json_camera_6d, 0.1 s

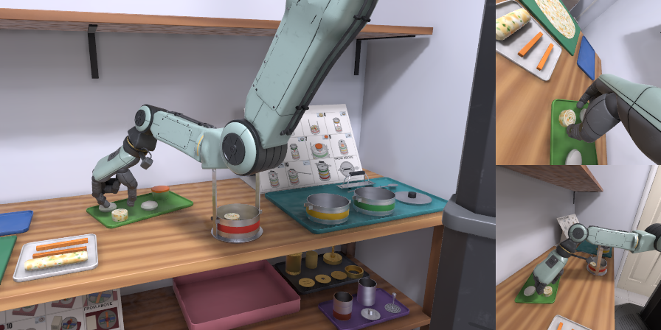R -349 99 1061, 0 82 57, -100 4 -6, 26, tips 19 25 149, 20 88 150, 8 52 89, -13 48 79. Base. Camera 433, 1 -97 -26
{"arm": {"position": [-0.349, 0.099, 1.061], "rotation": [0.077, 0.570, -0.818, -0.997, 0.044, -0.063], "gripper": 0.026, "thumb": [0.019, 0.025, 0.149], "index": [0.020, 0.088, 0.150], "middle": [0.008, 0.052, 0.089], "ring": [-0.013, 0.048, 0.079]}, "base": [0.000, 0.000, 0.000]}

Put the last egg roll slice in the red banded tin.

{"arm": {"position": [-0.350, 0.118, 1.066], "rotation": [0.077, 0.570, -0.818, -0.997, 0.043, -0.064], "gripper": 0.028, "thumb": [0.020, 0.023, 0.149], "index": [0.020, 0.088, 0.150], "middle": [0.008, 0.052, 0.089], "ring": [-0.013, 0.048, 0.079]}, "base": [0.000, 0.000, 0.000]}
